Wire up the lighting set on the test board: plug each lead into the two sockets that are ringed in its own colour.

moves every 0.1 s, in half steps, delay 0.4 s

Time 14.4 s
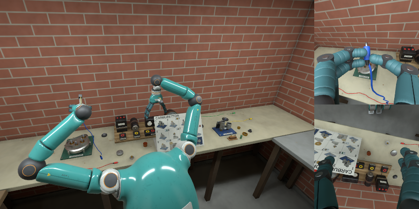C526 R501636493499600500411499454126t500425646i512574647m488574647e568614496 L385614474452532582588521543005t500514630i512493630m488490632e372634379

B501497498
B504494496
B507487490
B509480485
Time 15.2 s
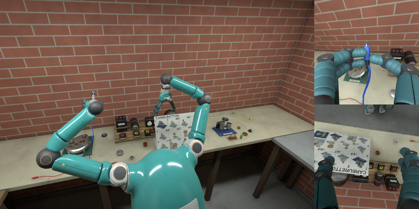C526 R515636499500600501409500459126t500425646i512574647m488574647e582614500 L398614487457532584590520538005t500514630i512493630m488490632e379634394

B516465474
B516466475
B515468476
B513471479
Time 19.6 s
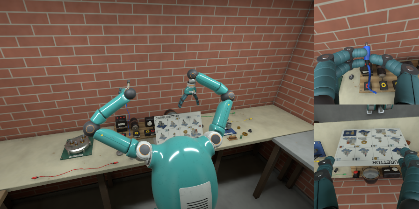C526 R559636524499600500403500476126t500425646i512574647m488574647e623614513 L442614533473532591595521522005t500514630i512493630m488490632e405634443

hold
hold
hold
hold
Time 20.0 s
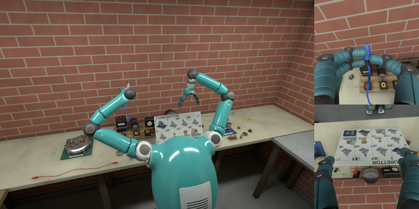C526 R559636524499600500403500476126t500425646i512574647m488574647e623614513 L442614533473532591595521522005t500514630i512493630m488490632e405634443

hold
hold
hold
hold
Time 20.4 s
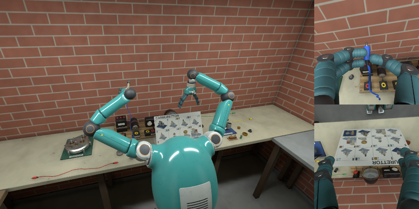C526 R559636524499600500403500476126t500425646i512574647m488574647e623614513 L442614533473532591595521522005t500514630i512493630m488490632e405634443

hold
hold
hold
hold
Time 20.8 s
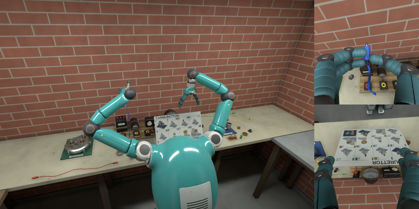C526 R559636524499600500403500476126t500425646i512574647m488574647e623614513 L442614533473532591595521522005t500514630i512493630m488490632e405634443

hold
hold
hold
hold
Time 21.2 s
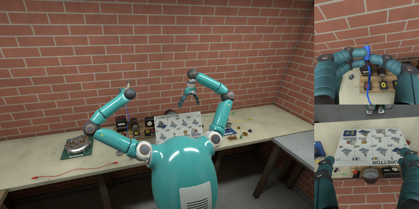C526 R559636524499600500403500476126t500425646i512574647m488574647e623614513 L442614533473532591595521522005t500514630i512493630m488490632e405634443

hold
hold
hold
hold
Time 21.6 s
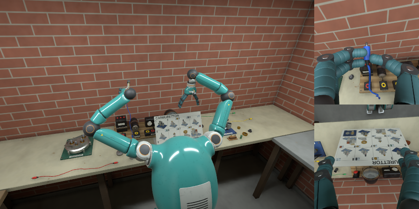C526 R559636524499600500403500476126t500425646i512574647m488574647e623614513 L442614533473532591595521522005t500514630i512493630m488490632e405634443

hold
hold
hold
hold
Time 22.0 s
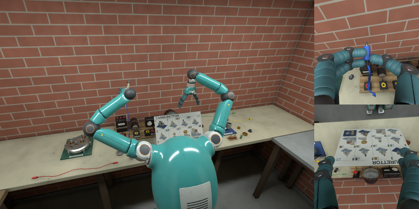C526 R559636524499600500403500476126t500425646i512574647m488574647e623614513 L442614533473532591595521522005t500514630i512493630m488490632e405634443

L500518490495496493500
L499540477489494485500
L499558467485492478500
L498568463481488475500
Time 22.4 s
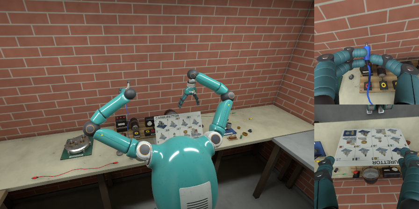C526 R559636524499600500403500476126t500425646i512574647m488574647e623614513 L442614533473532591595521522005t500514630i512493630m488490632e405634443

L499574461480488473500
L501576461480488471500
L501578461480488471500
L500576463480488473500
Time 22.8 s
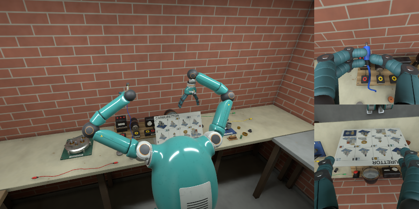C526 R559636524499600500403500476126t500425646i512574647m488574647e623614513 L442622529473541587596513524005t500514630i512493630m488490632e404636440

L502576466478488472500
L503578468478488472500
L503580470480488471500
L504580472480488471500
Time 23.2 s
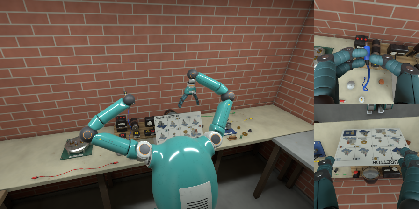C526 R559636524499600500403500476126t500425646i512574647m488574647e623614513 L441641519476560576594495533005t500514630i512493630m488490632e402641434

L507582477480488473500
L512582482480488473500
L517582489480488471500
L523582497480488471500
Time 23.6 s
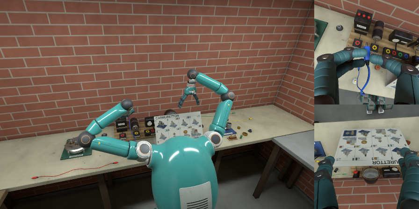C526 R559636524499600500403500476126t500425646i512574647m488574647e623614513 L442658512484576563588482544005t500514630i512493630m488490632e401645427

L528578511480488473500
L536572523480490473500
L545560537480488473500
L548548548480488473500e501484576
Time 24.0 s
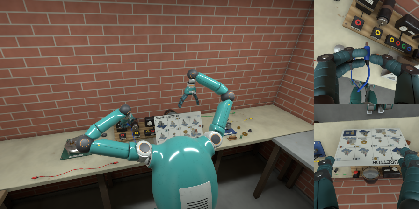C526 R559636524499600500403500476126t500425646i512574647m488574647e623614513 L445677508496587550579472555005t500514630i512493630m488490632e400647425

L553540557480488471500e505484583
L556530562482488471500
L556526562482488471500
L555520564482488471500
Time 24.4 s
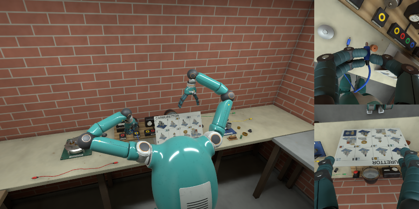C526 R559636524500600500403500476126t500425646i512574647m488574647e623614513 L453690512508592538569467565005t500514630i512493630m488490632e400646433

L557516564482488473500
L559514563482488473500
L559514563480488471500e529510579
L557514562480488471500
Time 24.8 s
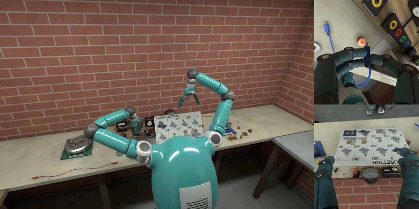C526 R559636524500600500403500476126t500425646i512574647m488574647e623614513 L467698526527593523553465577005t500513630i512493630m488490632e403645457

L560512561482488471500
L560512559482488471500
L562516559482488471500
L562518559482488473500
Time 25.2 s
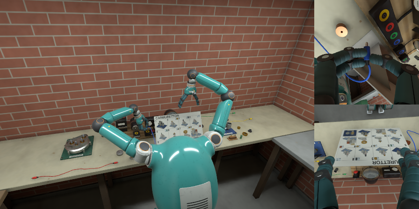C526 R559636524500600500403500476126t500425646i512574647m488574647e623614513 L480702539545589512539469587005t500513630i512493630m488490632e409647474

L563518558482488473500
L563518556480486471500
L564520554480486471500
L562520551482488473500
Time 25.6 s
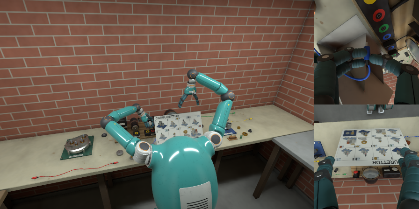C526 R559636524500600501403500476126t500425646i512574647m488574647e623614513 L492704551560580505527474593005t500513630i512493630m488490632e415653485

L550518540486490478500
L537512527491492486500
L518506512495496493500
hold
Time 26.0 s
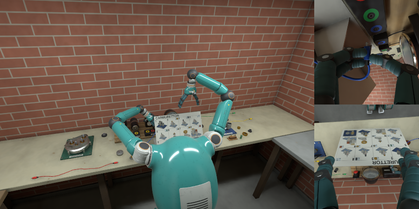C526 R559636524500600501403500476126t500425646i512574647m488574647e623614513 L508708564576565499512487598005t500513630i512493630m488490632e427666501

L500500500
hold
L500502500
L498508502498500502500
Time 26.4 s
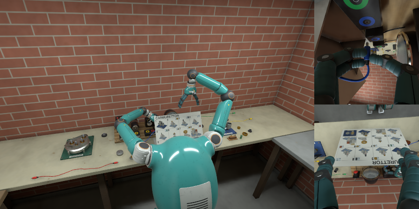C526 R559636524500600500403500476126t500425646i512574647m488574647e623614513 L515710569582558499507493599005t500513630i512493630m488490632e431670504

L495518503495500503500
L495522505495500505500
L495522503494500507500
L498514502
hold
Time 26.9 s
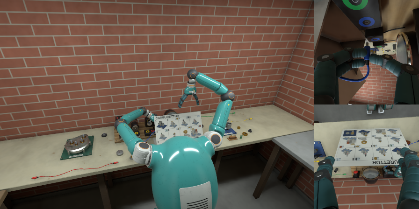C526 R559636524499600500403500476126t500425646i512574647m488574647e623614513 L515711569581558498507493600005t500513630i512493630m488490632e431670504

hold
hold
L500508498
L500516498500500502500
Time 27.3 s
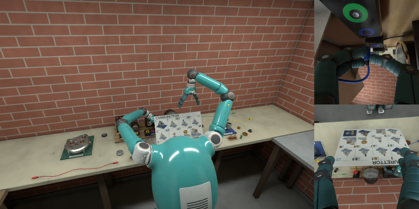C526 R559636524499600500403500476126t500425646i512574647m488574647e623614513 L514715569579561496507497600005t500513630i512493630m488490632e433671505

L500518498
L500516500
L500514500
L500512500e502498500
L500510500
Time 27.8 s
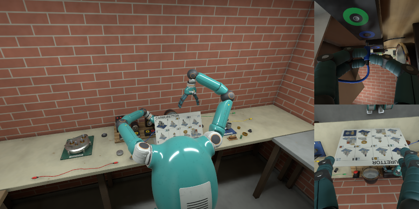C526 R559636524499600500403500476126t500425646i512574647m488574647e623614513 L514718569579561496507497600005t500513630i512493630m488490632e433672505

L500508500
hold
hold
Lt500497499i500501500
